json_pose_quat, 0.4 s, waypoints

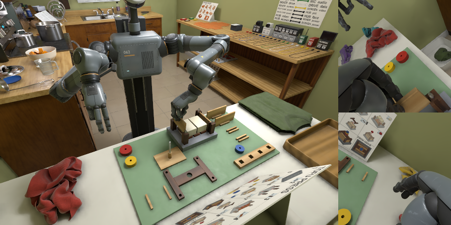R 590 -223 254, 0 0 -100, 100 0 0, 96, tips 16 -12 122, 29 106 123, 6 107 124, -13 40 66. L 554 93 160, 1 -1 -100, -14 99 -1, 3, tips 17 -36 123, 24 -55 125, 6 -55 125, -14 -43 56. Camera 1155 -155 672, -76 25 -60, 31 95 0
{"right": {"position": [0.590, -0.223, 0.254], "rotation": [0.000, 0.708, 0.706, 0.001], "gripper": 0.096, "thumb": [0.016, -0.012, 0.122], "index": [0.029, 0.106, 0.123], "middle": [0.006, 0.107, 0.124], "ring": [-0.013, 0.040, 0.066]}, "left": {"position": [0.554, 0.093, 0.160], "rotation": [0.004, -0.072, 0.997, -0.007], "gripper": 0.003, "thumb": [0.017, -0.036, 0.123], "index": [0.024, -0.055, 0.125], "middle": [0.006, -0.055, 0.125], "ring": [-0.014, -0.043, 0.056]}}

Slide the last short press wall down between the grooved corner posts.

{"right": {"thumb": [0.017, -0.012, 0.122], "index": [0.029, 0.105, 0.124]}, "left": {"position": [0.554, 0.093, 0.151], "rotation": [0.004, -0.070, 0.998, -0.007], "gripper": 0.000, "thumb": [0.019, -0.054, 0.116], "index": [0.023, -0.045, 0.121], "middle": [0.006, -0.045, 0.120], "ring": [-0.013, -0.042, 0.057]}}
